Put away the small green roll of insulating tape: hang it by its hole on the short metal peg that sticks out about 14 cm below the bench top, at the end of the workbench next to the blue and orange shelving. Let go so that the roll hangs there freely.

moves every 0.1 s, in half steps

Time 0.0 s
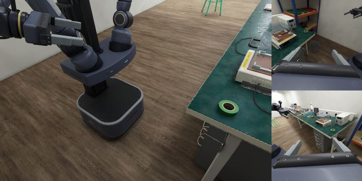C542 R454546367591532527528501404110e391511428 L549552472487544411401498514110e486511552

R499498502500500500482 L499498502
R506502500499502502500
R519508497499504504500
R545520493500508506500
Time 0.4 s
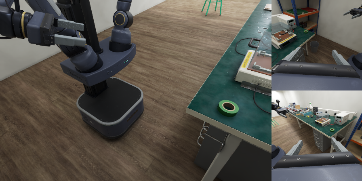C542 R457548367591534525526502403093e391511428 L549552472487544411401498514110e486511552

R569532489501512511500
R584538487500516515500
R593540485500518516500
R595542486500518516500
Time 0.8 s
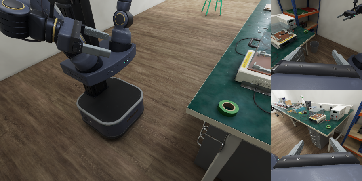C542 R476556364589543515515505401092e392512425 L549552472487544411401498514110e486511552

R595542486500518516500
R597542486498518516500
R597540486498518516500 L498500501
R595540486500518515500
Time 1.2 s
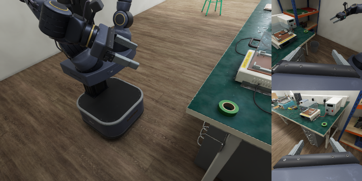C542 R496565361584553504502505400092e397513417 L549552472487544411401498514110e486511552

R595540484500520515500
R595542484500520516500
R595540486500518516500
R593538485500518515500
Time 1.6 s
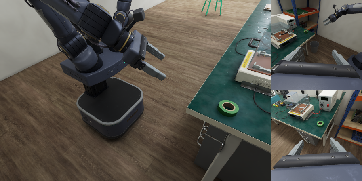C542 R516574357578563494488505401092e409516408 L549552472487544411401498514110e485511552

R593540485498518514500
R595542486498518516500
R593542485500518516500
R593542485500520516500
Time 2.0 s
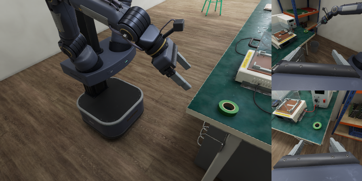C542 R537583354568571485475503403092e430521405 L549552472487544411401498514110e485511552

R591544483500520516500
R587542484499516512500
R581542484500510508500
R570540485498506506500
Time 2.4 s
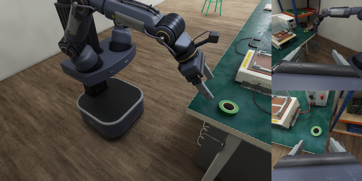C542 R555592350560577479466501406092e453531406 L549552472487544411401498514110e485511552

R557536488
R534522490
R516512494
R505504497
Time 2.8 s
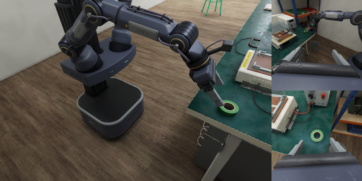C542 R562597349559577478465500406092e462540405 L549552472487544411401498514110e485511552

R500500500
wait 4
R496496501
hold
hold
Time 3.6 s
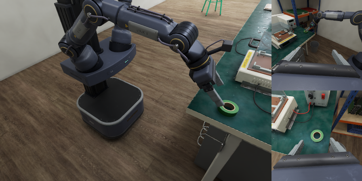C542 R562597349559577477465500406092e462540405 L549552472486544411401498514110e485511552

hold
R507510496
R519522491
R530540487
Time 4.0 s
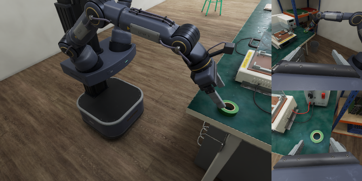C542 R564599348559577478465500406092e464543404 L549552472487544411401498514110e485511552

R537548487
R530546487
R521538491501502498461
R514524495
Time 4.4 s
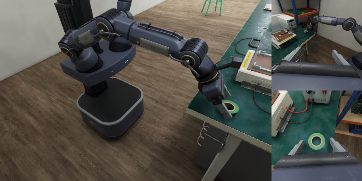C542 R570609345559577478465500406092e471555402 L549552472487544411401498514110e485511552

R507512498
hold
hold
hold
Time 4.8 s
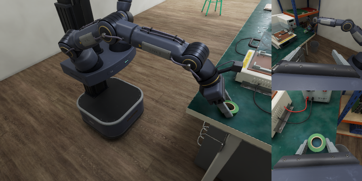C542 R572611345559577477464500407060e472557402 L549552472486544411401498514110e485511552

hold
hold
R495482503500500500504
R490466506
R477452515491498494500
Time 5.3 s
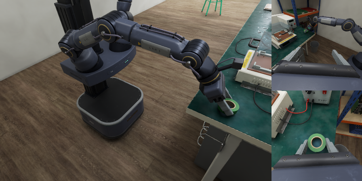C542 R571607345560577477464500407060e471555402 L549552472486544411401498514110e485511552

R467450524485496488500
R456448532480496482500
R447464538478496482500
R435478543478494482500
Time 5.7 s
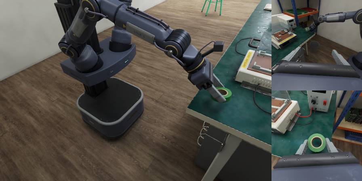C542 R563598351569566469466491406060e458534408 L549552472486544411401498514110e485511552

R425492549476494479500
R417504555471494476500 L498498499
R417520557469494475500
R417532555469494475500
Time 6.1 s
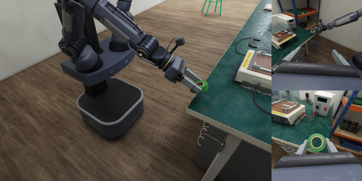C542 R546598362579546461468478408060e442523409 L549552472486544411401498514110e485511552

R423546548471494476500
R428558545469494475500e513526466
R443572535470494473500e550554459
R454586525470494473500e576586446
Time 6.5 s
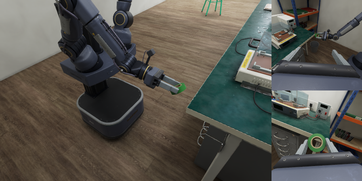C542 R532610371587522457466464413060e443528402 L549552472487544411401498514110e485511552

R473594507470494473500e589618439
R489598495468494473500e592644441
R509592482470494473500
R524588471470494473500
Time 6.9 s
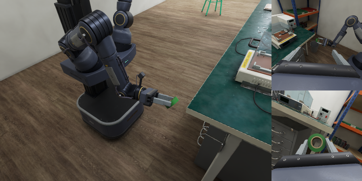C542 R529630371591496459462452421060e461556390 L549552472487544411401498514110e485511552

R542574459470494473500
R554560450469494475500e539638494
R564544445476496481500
R571532442487498488500
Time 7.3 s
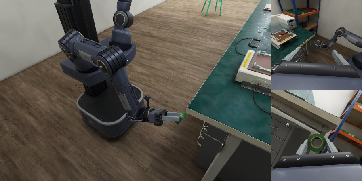C542 R540644361590472466456443430060e468585387 L549552472487544411401498514110e485511552

R564518446
R553510456
R534502472
R519498484
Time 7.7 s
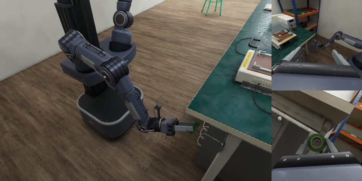C542 R551648352589470467455443431060e469595388 L549552472487544411401498514110e485511552

R508496492
hold
hold
hold
hold
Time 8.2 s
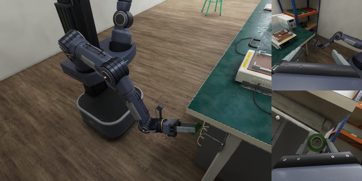C542 R553648351589470467455443431060e469595388 L549552472486544411401498514110e485511552

R508498494499500498500
R518498486
R531502477
R537504470
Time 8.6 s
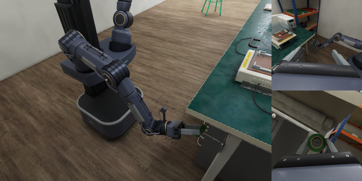C542 R558648348589469467455443431060e470599389 L549552472487544411401498514110e485511552

R540508467
R540510467
R534510474
R526510480
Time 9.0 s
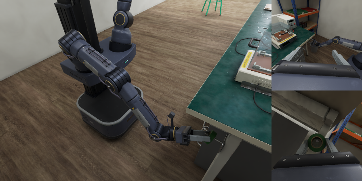C542 R565650341589469467455443431060e470609391 L549552472487544411401498514110e485511552

R516508488
R505506495
hold
R498500499
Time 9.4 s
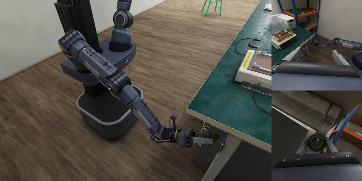C542 R567652340589469467455443431060e470615393 L549552472487544411401498514110e485511552

hold
hold
R498498501500500500532
hold
hold
